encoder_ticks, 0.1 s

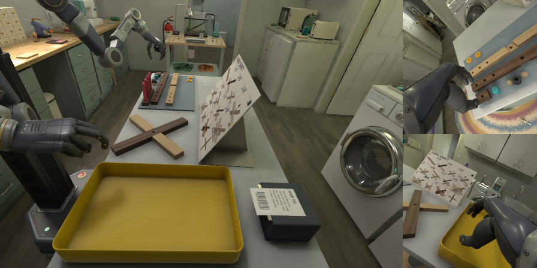R joints 20 9 42 108 60 -99 -49, 387 -344 954, 38 36 -85, 88 14 45, 54, tips 15 12 124, 24 81 125, 6 81 125, -10 40 66, -21 39 59. L joints 39 37 30 86 15 -102 -59, 380 544 929, -1 0 -100, -100 -2 1, 43, tips 15 -18 124, 23 -75 125, 6 -76 125, -10 -40 66, -21 -39 60. Torso joints 602. Base. Camera 632 -710 1276, 4 81 -58, 100 0 6
2276,2154,2521,3277,2726,927,1485,54,15,12,124,24,81,125,6,81,125,-10,40,66,-21,39,59,2493,2472,2384,3023,2215,884,1373,43,15,-18,124,23,-75,125,6,-76,125,-10,-40,66,-21,-39,60,602,0,0,2048

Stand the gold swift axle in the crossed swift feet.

2275,2152,2522,3280,2728,927,1486,54,15,13,124,24,81,125,6,82,125,-10,40,66,-21,39,59,2495,2473,2385,3022,2216,884,1371,43,15,-17,125,24,-75,126,6,-76,126,-10,-40,66,-21,-39,59,602,-2,3,2048
